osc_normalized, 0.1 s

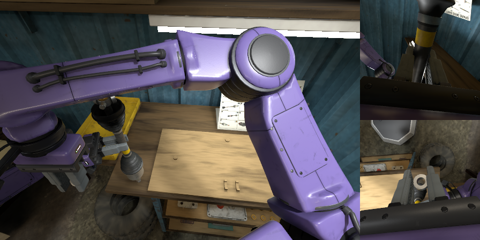R 350 116 379, -10 7 -99, 39 92 3, 26. L 492 10 290, -16 -99 1, 99 -16 0, 25. Base. Head -23 45. Camera 126 -32 713, 65 -28 -71, -40 -92 0

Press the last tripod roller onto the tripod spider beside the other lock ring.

[0.078, -0.072, 0.143, -0.066, -0.162, 0.012, 1.00, 0.000, 0.000, 0.000, 0.000, 0.000, 0.000, 0.69, 0.000, 0.000, 0.000, 0.000, 0.000]
